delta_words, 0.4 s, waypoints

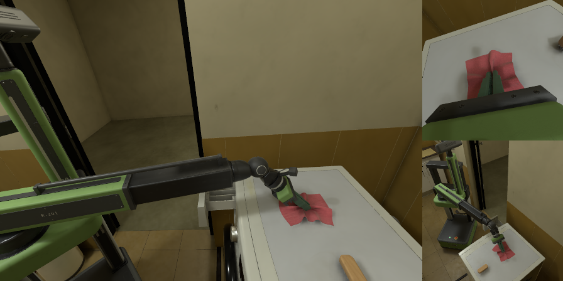R 308 585 509, 71 70 -9, -12 0 -99, 5. Camera 688, -4 47 88, 100 9 0

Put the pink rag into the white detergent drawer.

R up 13 tipright 4 open 2
